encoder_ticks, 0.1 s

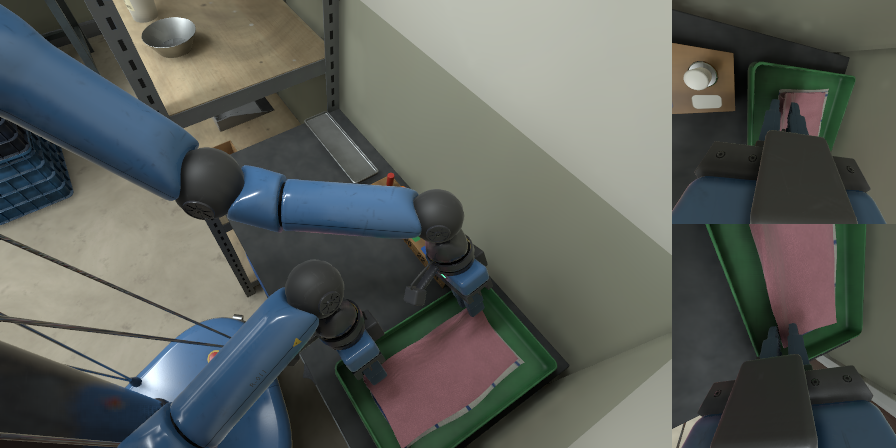R joints -24 -4 109 -27 -99 10, 439 -162 39, 26 -37 -89, 10 -91 41, 15. L joints -27 36 55 13 -64 34, 642 -126 50, 30 -38 -88, 9 -90 42, 15. Torso joints 691. Base. Camera 340 -272 695, 19 51 -84, 93 -37 -1
1769,2007,3284,1740,925,2161,15,1735,2452,2671,2192,1318,2432,15,691,0,0,2048

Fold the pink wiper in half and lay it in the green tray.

1751,2017,3316,1735,879,2157,15,1748,2412,2808,2167,1208,2446,55,691,0,0,2048
